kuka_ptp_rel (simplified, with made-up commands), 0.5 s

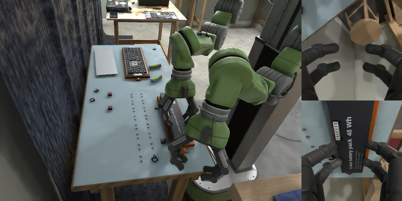R joints -42 11 44 55 52 -123 -88, 450 191 47, 3 24 -97, -100 9 0, 48, tips 18 -32 146, 18 32 146, -18 28 146, -18 -28 146. L joints 21 -10 50 84 35 -128 -21, 500 405 88, 26 29 -92, -75 67 0, 40, tips 18 28 131, 18 -28 131, -18 -28 131, -18 28 130. Torso joints 690. Base. Camera 697 626 522, -25 -73 -63, -96 27 7

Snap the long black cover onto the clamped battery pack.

R: PTP_REL {A1 0.02, A2 0.46, A3 -1.56, A4 -0.34, A5 -1.18, A6 2.04, A7 -1.40}
R: GRIP(33.0)
L: PTP_REL {A1 0.03, A2 0.40, A3 -0.17, A4 -0.40, A5 -0.05, A6 0.11, A7 -0.08}
L: GRIP(40.7)
SET_base({forward -0.3, left -0.2, turn_left -0.03})
